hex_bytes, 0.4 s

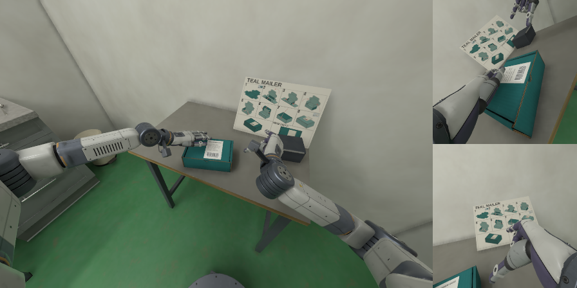R 160 376 421, -30 53 79, 75 -38 54, 71, tips 15 -12 123, 15 104 124, 7 43 74, -10 40 66, -22 39 59. L -106 479 460, 21 97 14, -80 25 -55, 25, tips 55 -104 74, 27 -143 97, 0 -144 111, -18 -145 97, -39 -121 88. Base. Head 0 43. Camera 1342, 0 68 73, 100 0 0

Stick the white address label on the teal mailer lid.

8008008008008008004378008008008008008008008008008008008008008008007FA8067F2800800800B2F8008008008008008008337BD7AF80080080080B827834800800800800800
